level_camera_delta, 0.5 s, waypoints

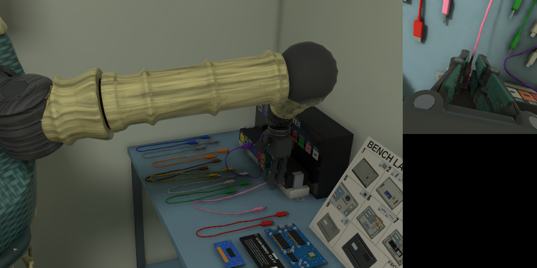R 233 798 1300, -1 100 0, -35 0 94, 14. Base. Camera 862, 1 45 89, 100 -2 0

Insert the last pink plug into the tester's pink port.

R495453473
